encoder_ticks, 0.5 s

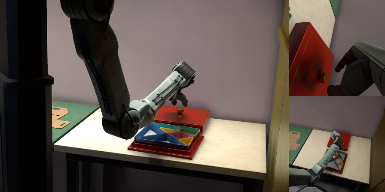R joints -19 16 99 40 -71 -101, 637 325 102, 69 25 -68, -29 96 6, 24, tips 19 26 148, 20 86 150, 8 53 90, -13 48 80. Torso joints 600. Base. Camera -432 -1163 609, 50 83 -26, 86 -51 4
1833,2228,3179,2508,1245,897,24,19,26,148,20,86,150,8,53,90,-13,48,80,600,0,0,2048

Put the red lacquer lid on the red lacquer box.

1854,2276,3106,2585,1200,795,24,19,26,148,20,86,150,8,53,89,-14,49,79,600,0,0,2048
